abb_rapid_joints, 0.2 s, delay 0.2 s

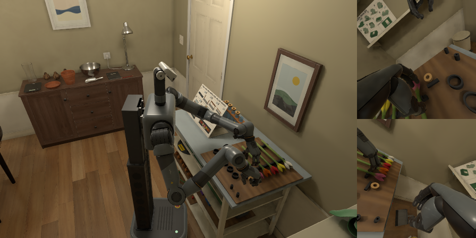R joints 11 35 0 125 30 -95 22, 535 -308 212, -2 0 -100, 100 1 -2, 25, tips 17 26 123, 25 67 125, 6 68 125, -13 40 67. L joints 48 24 -46 85 57 -64 -10, 619 -38 106, 0 1 -100, -46 89 1, 49, tips 17 -14 123, 27 -79 124, 6 -80 124, -13 -40 67. Torso joints 733. Base. Camera 182 -1159 1186, -2 83 -56, 100 3 0
T_ROB_R: MoveAbsJ [11.4,34.9,-0.2,125.5,29.7,-95.3,22.1], vmax, fine, tool0;
T_ROB_R: g_MoveTo 25.2;
T_ROB_R: Set_thumb [16.8,25.7,123.1];
T_ROB_R: Set_index [25.3,67.1,124.9];
T_ROB_R: Set_middle [5.6,67.6,124.7];
T_ROB_R: Set_ring [-13.1,40.5,66.9];
T_ROB_L: MoveAbsJ [48.4,23.6,-46.2,84.5,57.5,-63.8,-10.2], vmax, fine, tool0;
T_ROB_L: g_MoveTo 48.8;
T_ROB_L: Set_thumb [16.7,-14.4,123.3];
T_ROB_L: Set_index [26.5,-79.5,124.4];
T_ROB_L: Set_middle [5.6,-79.9,124.2];
T_ROB_L: Set_ring [-13.1,-39.9,66.8];
Set_torso [732.8];
Set_base [0.0,0.0,0.0];

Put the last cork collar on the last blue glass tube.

T_ROB_R: MoveAbsJ [11.4,34.8,-0.2,125.5,29.7,-95.4,22.1], vmax, fine, tool0;
T_ROB_R: Set_thumb [16.9,25.9,123.2];
T_ROB_R: Set_index [25.5,67.1,124.9];
T_ROB_R: Set_middle [5.6,68.4,124.7];
T_ROB_R: Set_ring [-13.3,40.4,66.2];
T_ROB_L: MoveAbsJ [53.3,12.2,-50.8,70.6,56.1,-58.0,-12.7], vmax, fine, tool0;
T_ROB_L: Set_thumb [16.7,-14.2,123.3];
T_ROB_L: Set_index [26.4,-79.7,124.4];
T_ROB_L: Set_middle [5.6,-80.0,124.2];
T_ROB_L: Set_ring [-13.2,-39.9,66.9];
